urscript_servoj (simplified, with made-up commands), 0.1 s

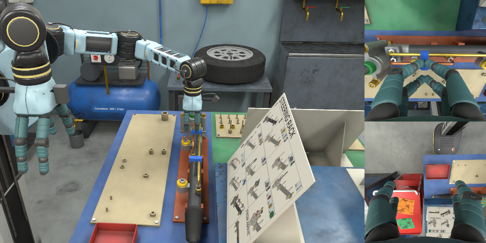R joints 30 120 -5 123 -52 97 116, 310 -362 411, 0 0 -100, 0 100 0, 112, tips 19 -66 131, 19 66 131, -19 66 131, -19 -66 131. L joints 79 34 -85 74 -99 86 -49, 562 187 151, -1 0 -100, 1 -100 0, 0, tips 19 6 131, 19 -9 131, -19 -5 130, -19 4 130. Torso joints 864. Base. Camera 594 -893 757, -5 88 -47, 100 6 0
right: servoj([0.5275, 2.1001, -0.0830, 2.1529, -0.9125, 1.6972, 2.0302])
right: rq_move(0)
right: set_thumb([0.019, -0.066, 0.131])
right: set_index([0.019, 0.066, 0.131])
right: set_middle([-0.019, 0.066, 0.131])
right: set_ring([-0.019, -0.066, 0.131])
left: servoj([1.3701, 0.5865, -1.4810, 1.2971, -1.7221, 1.5050, -0.8549])
left: rq_move(255)
left: set_thumb([0.019, 0.006, 0.131])
left: set_index([0.019, -0.009, 0.131])
left: set_middle([-0.019, -0.005, 0.130])
left: set_ring([-0.019, 0.004, 0.130])
set_torso([0.864])
set_base([0.000, 0.000, 0.0000])

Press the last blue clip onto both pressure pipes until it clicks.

right: servoj([0.5323, 2.0997, -0.0876, 2.1569, -0.9133, 1.6957, 2.0316])
left: servoj([1.3786, 0.5974, -1.4769, 1.3139, -1.7238, 1.5103, -0.8475])
left: set_thumb([0.019, -0.019, 0.114])
left: set_index([0.019, 0.026, 0.105])
left: set_middle([-0.019, 0.029, 0.104])
left: set_ring([-0.019, -0.029, 0.104])
set_base([0.000, 0.000, 0.0001])
